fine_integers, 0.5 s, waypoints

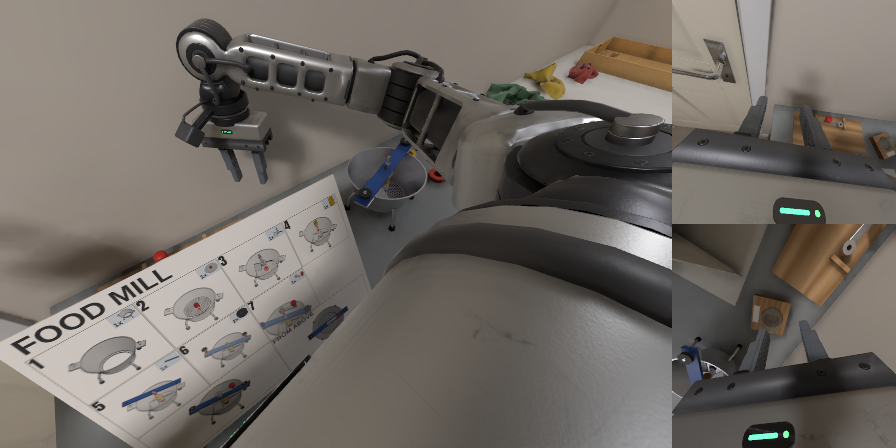R 476 -203 201, -3 3 -100, 80 60 -1, 43. L 493 280 328, 80 -17 -58, -21 -98 1, 46. Base. Head -46 52. Camera 92 -54 524, 43 -44 -79, -72 -70 0
47633,-20350,20114,-13921,-27722,-218,4265,49315,27985,32811,26887,-2779,13917,4584,0,0,0,-8009,9086

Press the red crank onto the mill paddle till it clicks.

50767,-15876,19405,-4712,-31031,-22,4265,49307,27987,32814,26878,-2782,13915,4585,1,-1,-1,-7993,9076
